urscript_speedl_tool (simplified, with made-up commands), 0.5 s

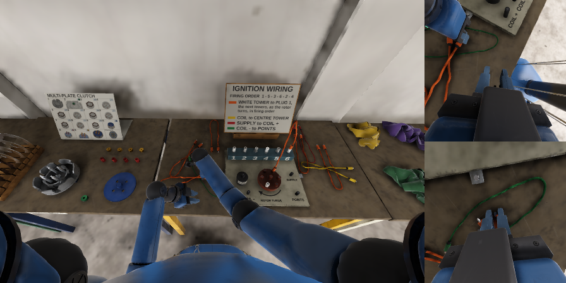R -16 840 401, 18 98 0, 1 0 -100, 13. L -82 771 263, 56 81 17, 29 0 -96, 25. Base. Head 0 52. Camera 850, 0 79 62, 100 0 0

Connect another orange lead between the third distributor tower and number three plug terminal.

right: speedl(in_tool([-0.001, -0.077, -0.057, 0.09, -0.02, -0.37]), a=5)
right: rq_move(255)
left: speedl(in_tool([0.000, 0.000, 0.000, 0.00, 0.00, 0.00]), a=5)
left: rq_move(186)
set_base([0.000, 0.000, 0.000])
set_head([0.00, 0.00])
